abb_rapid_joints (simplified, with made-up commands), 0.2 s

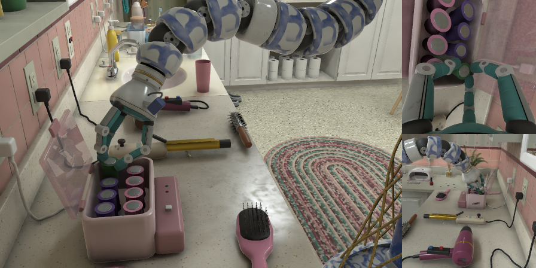R joints 12 8 -17 21 -9 -25 18, 908 -44 116, 60 28 -75, 76 -50 42, 23, tips 0 -24 146, 9 5 141, -21 12 146. Torso joints 731. Camera 987 580 458, -35 -83 -44, -92 39 0
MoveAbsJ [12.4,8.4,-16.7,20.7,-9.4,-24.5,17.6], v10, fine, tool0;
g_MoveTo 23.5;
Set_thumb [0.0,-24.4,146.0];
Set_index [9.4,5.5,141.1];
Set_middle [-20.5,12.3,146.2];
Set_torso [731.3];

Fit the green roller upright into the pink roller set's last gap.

MoveAbsJ [12.8,8.3,-16.6,20.4,-8.9,-24.0,17.4], v60, fine, tool0;
g_MoveTo 8.5;
Set_thumb [0.0,-15.0,142.3];
Set_index [9.3,5.6,141.3];
Set_middle [-10.5,-0.6,140.2];
